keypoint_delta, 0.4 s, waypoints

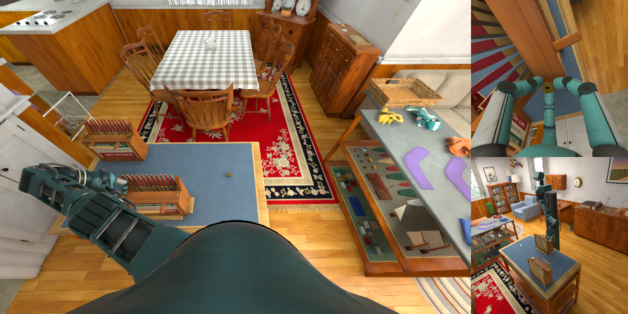R -473 627 271, 0 100 7, -82 4 -57, 18, tips 0 -20 152, 14 8 152, -14 8 152. Base. Camera 1692, 0 81 59, 100 0 0

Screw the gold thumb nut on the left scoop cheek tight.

R502499500484501495514500501t500500500i500500500m500500500 B500500500
